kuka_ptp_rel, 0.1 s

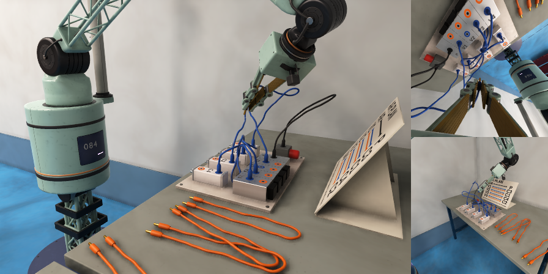R joints 0 51 79 22 91 -135, 745 126 1049, -61 38 -69, -71 -66 26, 11. Torso joints 155. Base. Camera 1077 -735 1208, -48 83 -29, 87 50 0

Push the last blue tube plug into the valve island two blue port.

PTP_REL {A1 0.22, A2 1.38, A3 -1.80, A4 -0.22, A5 0.72, A6 -4.50}
GRIP(0.4)
